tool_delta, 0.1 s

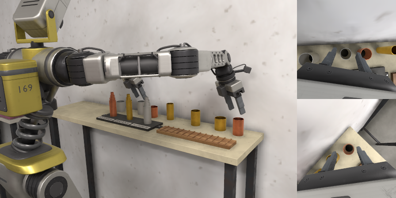R 332 287 1025, 34 93 11, 30 0 -95, 62. L -52 296 1367, 37 89 27, 59 0 -81, 60. Base. Camera 393, -1 22 97, 100 4 0

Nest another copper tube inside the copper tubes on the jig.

R503505514500502502500 L500500501
